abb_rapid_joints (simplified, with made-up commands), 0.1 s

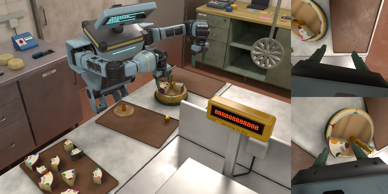R joints 115 -1 -89 95 91 -80 101, 383 131 118, 2 18 -98, 7 98 18, 72. L joints 125 71 -85 110 101 -105 40, 427 384 212, 0 0 -100, 1 100 0, 81. Torso joints 445. Base. Camera 1514 -895 1003, -66 52 -54, 62 79 -1
T_ROB_R: MoveAbsJ [115.0,-1.3,-89.2,94.9,90.8,-80.3,100.7], v10, fine, tool0;
T_ROB_R: g_MoveTo 72.5;
T_ROB_L: MoveAbsJ [125.3,70.7,-84.8,110.1,100.7,-104.9,40.3], v10, fine, tool0;
T_ROB_L: g_MoveTo 81.4;
Set_torso [444.8];
Set_base [0.0,0.0,0.0];

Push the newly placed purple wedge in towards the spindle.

T_ROB_R: MoveAbsJ [114.6,-1.5,-88.8,94.8,90.1,-79.3,100.9], v40, fine, tool0;
T_ROB_R: g_MoveTo 61.5;
T_ROB_L: MoveAbsJ [125.3,70.8,-84.8,110.1,100.7,-104.9,40.2], v10, fine, tool0;
